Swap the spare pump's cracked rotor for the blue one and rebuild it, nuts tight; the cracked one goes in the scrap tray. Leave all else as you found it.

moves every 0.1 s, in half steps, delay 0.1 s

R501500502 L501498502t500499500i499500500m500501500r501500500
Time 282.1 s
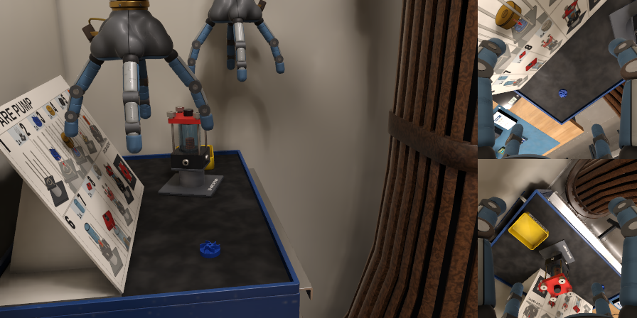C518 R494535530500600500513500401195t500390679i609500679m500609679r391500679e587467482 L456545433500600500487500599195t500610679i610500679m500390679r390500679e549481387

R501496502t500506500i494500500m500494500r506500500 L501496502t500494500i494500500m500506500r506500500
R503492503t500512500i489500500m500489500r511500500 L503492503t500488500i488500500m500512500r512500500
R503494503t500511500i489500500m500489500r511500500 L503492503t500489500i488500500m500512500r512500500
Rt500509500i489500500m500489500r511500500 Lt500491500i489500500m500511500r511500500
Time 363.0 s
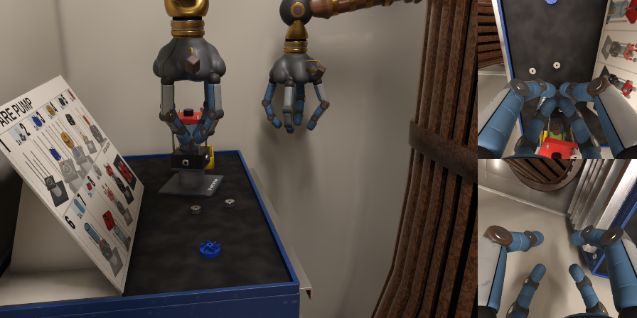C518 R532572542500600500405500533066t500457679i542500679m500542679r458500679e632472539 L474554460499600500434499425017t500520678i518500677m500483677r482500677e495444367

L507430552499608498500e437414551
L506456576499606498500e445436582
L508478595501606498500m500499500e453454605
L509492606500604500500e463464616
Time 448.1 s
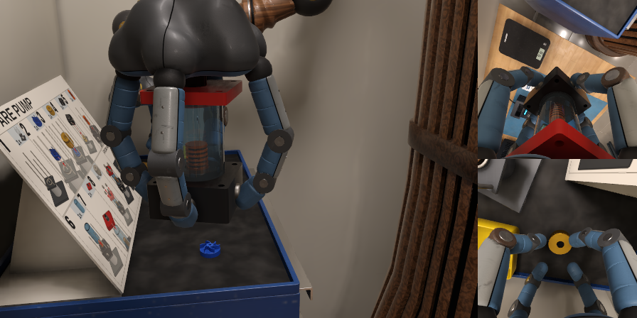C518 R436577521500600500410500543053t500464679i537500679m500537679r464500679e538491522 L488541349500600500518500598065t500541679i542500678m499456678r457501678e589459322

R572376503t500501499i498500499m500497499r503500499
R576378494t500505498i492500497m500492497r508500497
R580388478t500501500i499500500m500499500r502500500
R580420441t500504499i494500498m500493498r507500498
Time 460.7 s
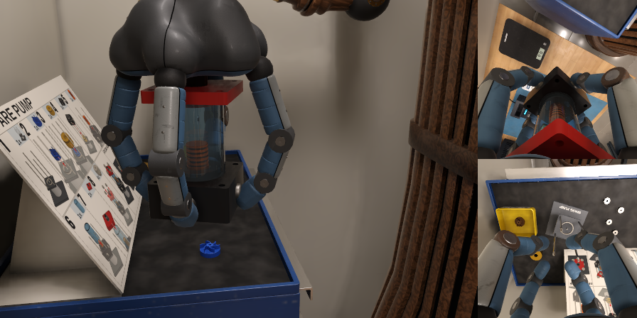C518 R471541499500600501437501422044t500468679i532500679m500532679r469500679e569495525 L488541349500600500518500598065t500541679i542500678m500457678r457501678e588459322

R526504366
R525508368
R524528374
R522552380
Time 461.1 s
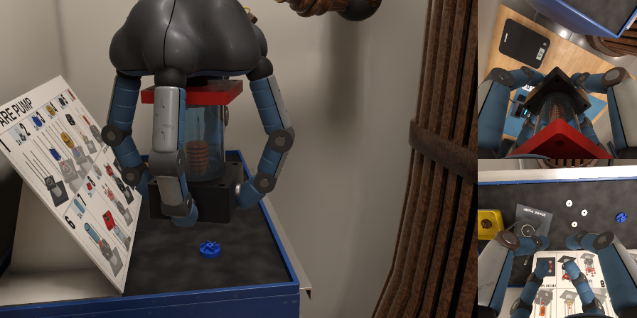C518 R476542469500600502437501422044t500468679i532500679m500532679r469500679e563495521 L488541349500600500518500598065t500541679i542500678m500457678r457501678e588459322

R519572389
R519584397
R521590400
R518590401
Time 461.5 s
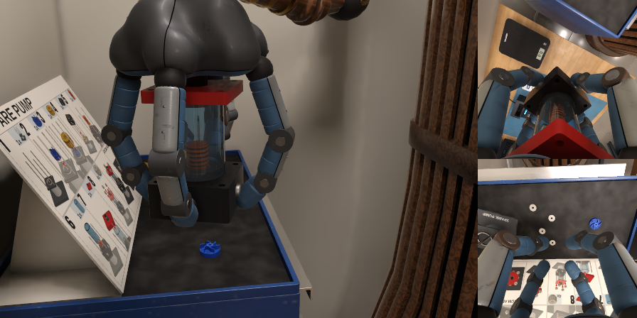C518 R480557444501600502437502422044t500468679i532500679m500532679r469500679e555494515 L488541349500600500518500598065t500541679i542500678m500457678r457501678e588459322

R516582411
R514574425
R512562449
R507552473
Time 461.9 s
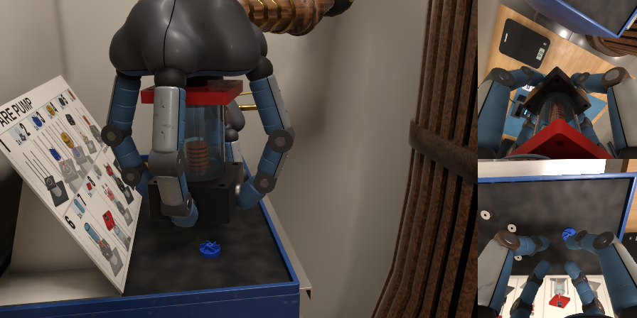C518 R483576424501600502437502422044t500468679i532500679m500532679r469500679e545491506 L488541349500600500518500598065t500541679i542500678m500457678r457501678e588459322

R502546492
R504540501
R503522503 Lm501535483r535502483
hold
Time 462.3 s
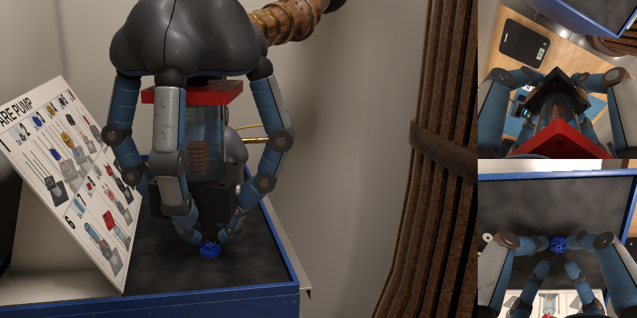C518 R484587420500600501437501422044t500468679i532500679m500532679r469500679e542490502 L489541349500600500518500598065t500541679i542500678m500457678r457501678e589459322

hold
hold
R500510500500508500500
R501520498500516500500
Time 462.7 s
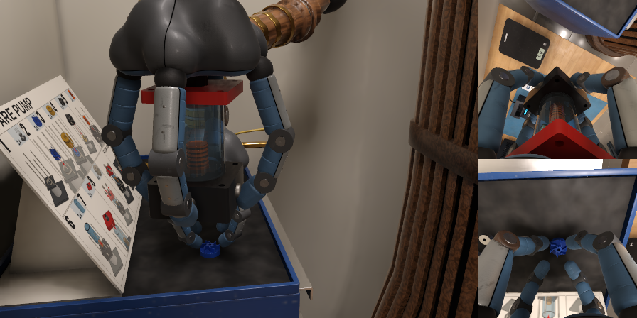C518 R484588419500600501435501424044t500468679i532500679m500532679r469500679e542490502 L489541349500600500518500598065t500541679i542500678m500457678r457501678e589459322

R502522501500514500500
R501518502t500503500i496500500m500497500r503500500
R501510502t500505500i494500500m500495500r505500500
Rt500505500m500495500r505500500
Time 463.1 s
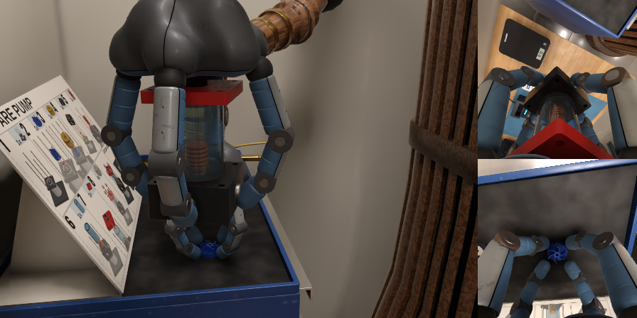C518 R484593419501600501431501428041t500470679i531500679m500531679r470500679e541489500 L488541349500600500518500598065t500541679i542500678m500457678r457501678e588459322

Rt500505500i494500499m500494500r505500500
Rt500505500i494500499m500494500r505500500
Rt500505500i494500500m500494500r505500500
Rt500505500i495500500m500494500r506500500
